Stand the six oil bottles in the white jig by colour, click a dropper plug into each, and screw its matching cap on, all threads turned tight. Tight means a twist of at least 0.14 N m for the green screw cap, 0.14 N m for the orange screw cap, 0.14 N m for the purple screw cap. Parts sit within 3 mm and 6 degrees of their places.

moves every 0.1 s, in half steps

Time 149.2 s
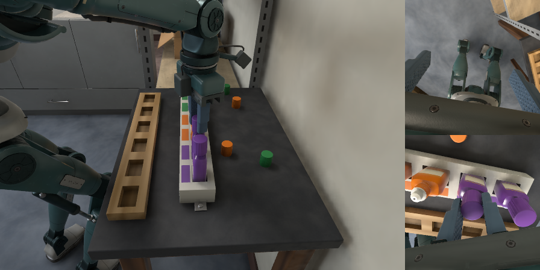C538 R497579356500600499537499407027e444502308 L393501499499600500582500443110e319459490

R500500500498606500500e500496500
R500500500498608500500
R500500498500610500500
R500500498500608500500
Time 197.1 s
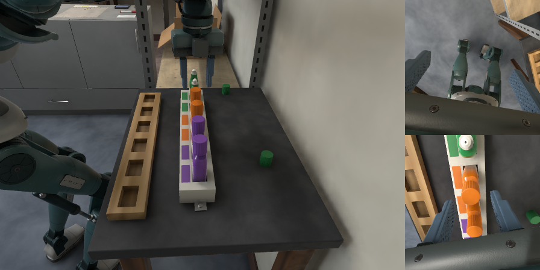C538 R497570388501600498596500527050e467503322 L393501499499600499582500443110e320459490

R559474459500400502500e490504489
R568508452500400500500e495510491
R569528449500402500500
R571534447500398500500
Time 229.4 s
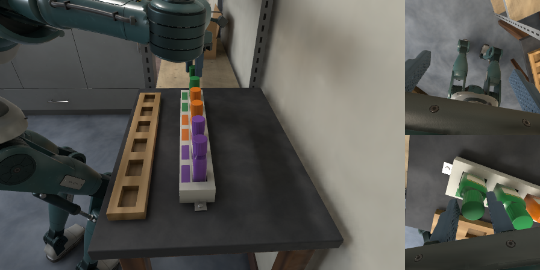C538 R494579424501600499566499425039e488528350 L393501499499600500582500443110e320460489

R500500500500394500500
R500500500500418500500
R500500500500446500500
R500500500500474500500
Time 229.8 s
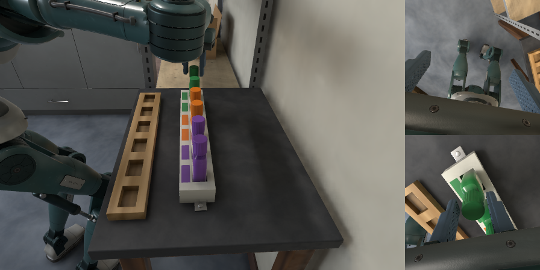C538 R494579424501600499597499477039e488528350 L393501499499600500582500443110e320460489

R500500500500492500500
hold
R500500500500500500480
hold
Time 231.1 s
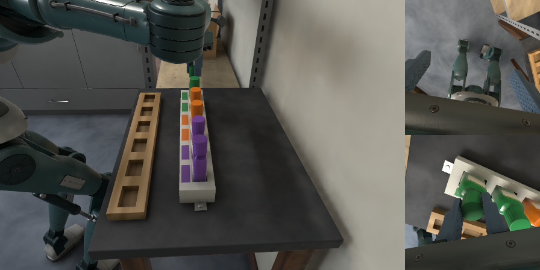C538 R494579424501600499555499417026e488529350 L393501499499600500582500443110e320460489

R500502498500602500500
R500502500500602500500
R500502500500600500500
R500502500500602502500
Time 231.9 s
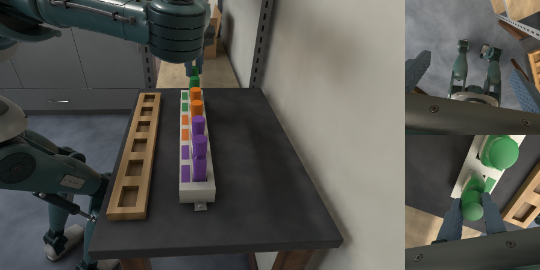C538 R494579424502600499419501442026e488529350 L393501499499600499582500443110e319459490

R498502500500602502500
R498502500500602502500
R498502500500600502500
R498502500500602502500e502492500
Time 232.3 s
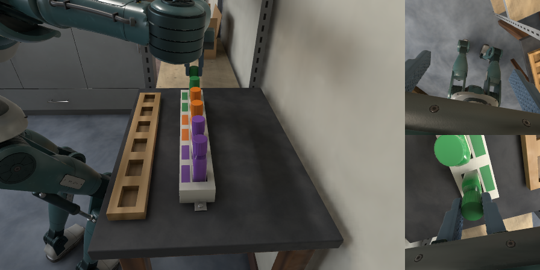C538 R494579424501600499401501515026e488529350 L393501499499600500582500443110e319459490

R498502502500598502500
R498502502500576502500
R498502500502552500512
R500502500502526500500
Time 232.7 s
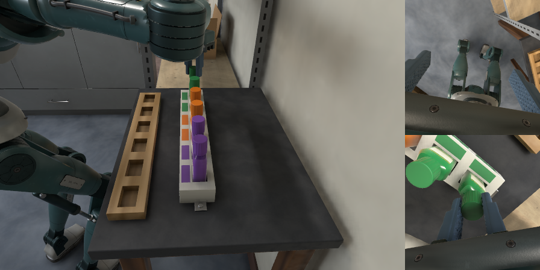C538 R494580424501600499421502561031e488528350 L393501499499600500582500443110e320459489

R500502500500508502500
hold
R500498500500492500500
R500498500500458500500
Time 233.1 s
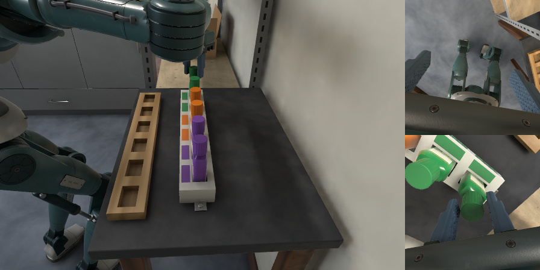C538 R494580424501600499418501557038e488528350 L393501499499600500582500443110e320459489

R500500500500420500500
R500500500500402500500
R500500502500398500500
R500500500500396500500
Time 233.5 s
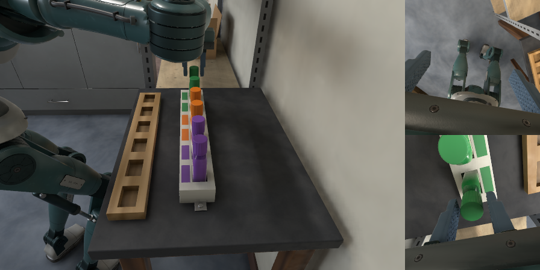C538 R494580424501600499401501488038e488528350 L393501499499600500582500443110e320459489

R500500500500398500500
R500500500500398500500
R500500500500398500500
R500500500500398500500
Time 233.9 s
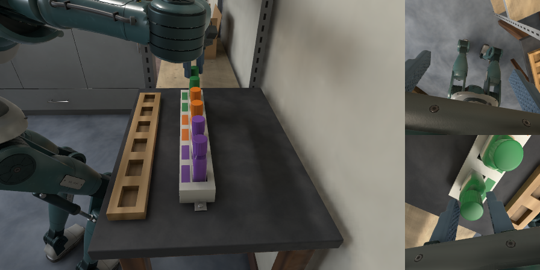C538 R494580424501600499437500422038e488528350 L393501499499600500582500443110e320459489

R500500500500398500500
R500500500500398500500
R500500500500398500500
R500500500500398500500
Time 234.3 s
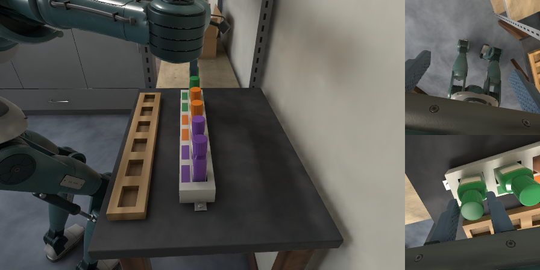C538 R494580424501600499509499400038e488529350 L393501499499600500582500443110e320459489

R500500500500398500500
R500500500500398500500
R500500500500400500500
R502500500498398500500e502492502
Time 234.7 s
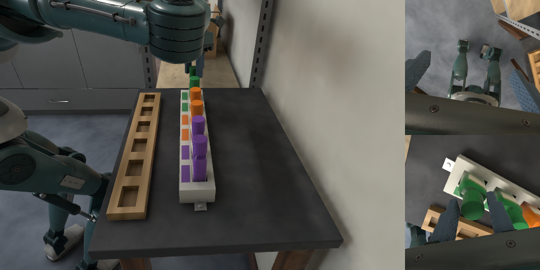C538 R494580424501600499569499427038e488529349 L393501499499600500582500443110e320459489

R502500500498402500500
R500500500500424500500
R498500500500450500500
R500500500500474500500
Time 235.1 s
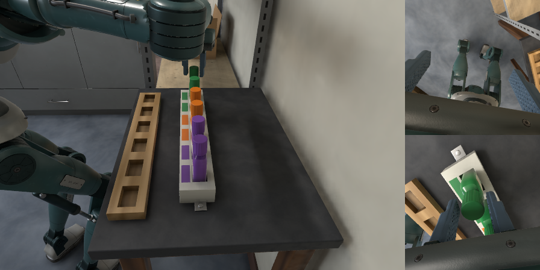C538 R494580424501600499598499479038e488528350 L393501499499600500582500443110e320459489

R500500500500492500500
hold
R500500500500500500480
hold
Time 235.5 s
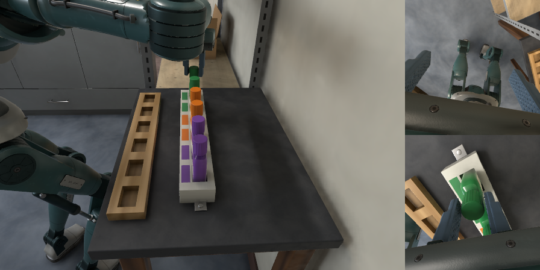C538 R494580424501600499598499481029e488528350 L393501499499600500582500443110e320459489

hold
hold
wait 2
R500500500500546500500
R500500500500592500500
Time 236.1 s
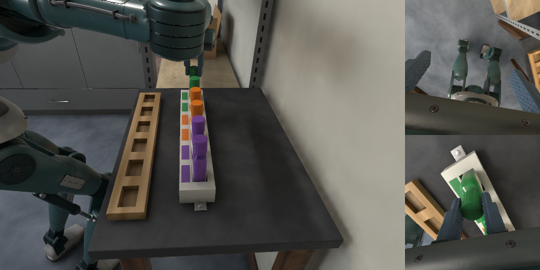C538 R494580424501600499595499467027e488528350 L393501499499600500582500443110e320459489

R500500500500606500500
R500500500500606500500
R500500500500610500500
R500500500500608500500
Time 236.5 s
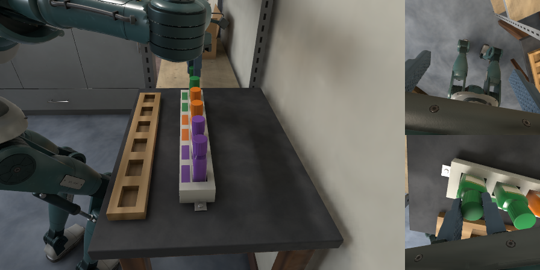C538 R494580424500600499541499409027e488528350 L393501499499600500582500443110e320459489

R500500500500608500500
R500500500500610500500
R500500500500610500500
R500500500500608500500
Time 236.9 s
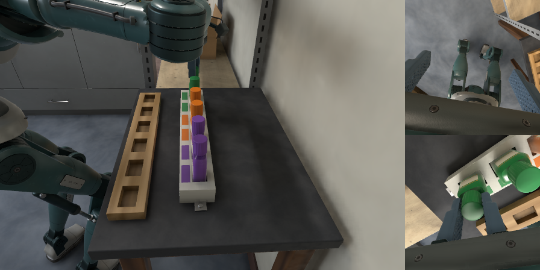C538 R494580424501600499461499408027e488529350 L393501499499600500582500443110e320459489

R500500500500608500500
R500500500500608500500
R500500500500610500500
R500500500500608500500
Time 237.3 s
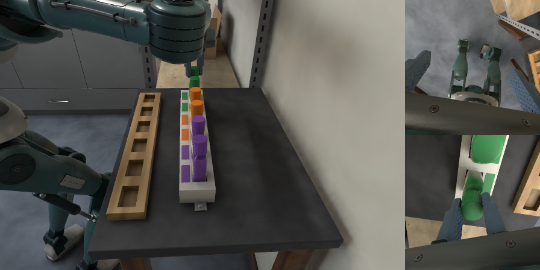C538 R494580424501600499406500465027e488529350 L393501499499600500582500443110e320459489

R500500500500610500500
R500500500500608500500e500496502
R498500500500608500500
R498500500500608500500
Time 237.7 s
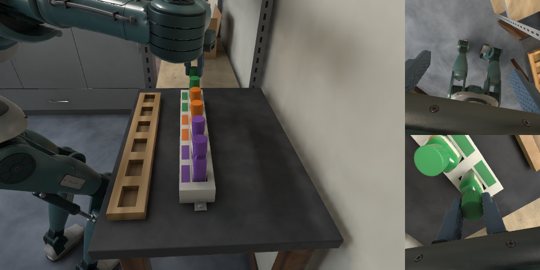C538 R494580424501600499407501536027e488529350 L393501499499600500582500443110e320459490

R498502498500606502500
R500502500500608502500
R500500500500610502500
R498500500500610500500
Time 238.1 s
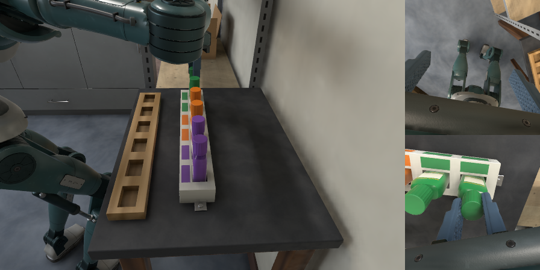C538 R494580424501600499472501596027e488529350 L393501499499600500582500443110e319459490

R498500500500608500500
R498500500500608500500
R500502500500608502500
R500500500500606502500e502492498
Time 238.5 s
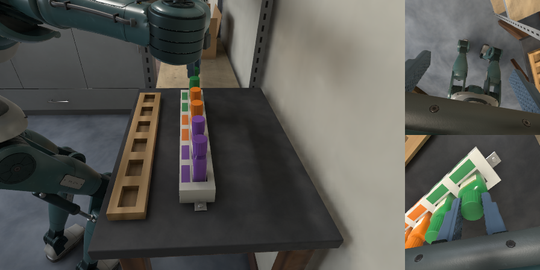C538 R494580424501600499542501591027e488529350 L393501499499600499582500443110e319459490

R500500500500608500500
R498500500500606500500
R498500500500582500500
R500500500500554500500
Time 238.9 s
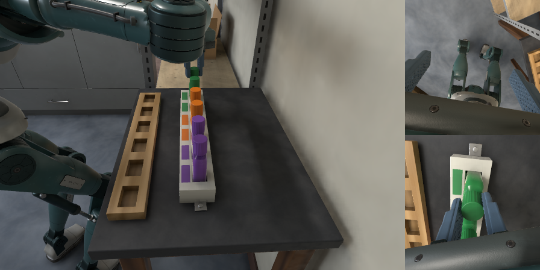C538 R494580424501600499593500536027e488529350 L393501499499600499582500443110e320459489

R500500498500530500500
R500500498500512500500
hold
hold
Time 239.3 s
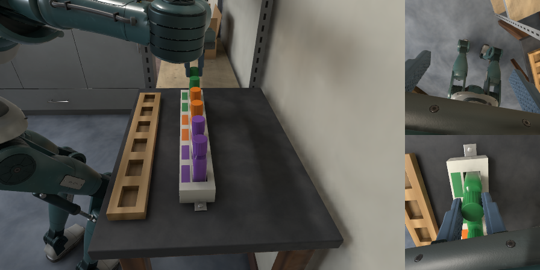C538 R494580424501600499598499520027e488529350 L393501499499600500582500443110e320459489

R500500498500480500500
R500500498500462500524
R500500498500470500500
hold
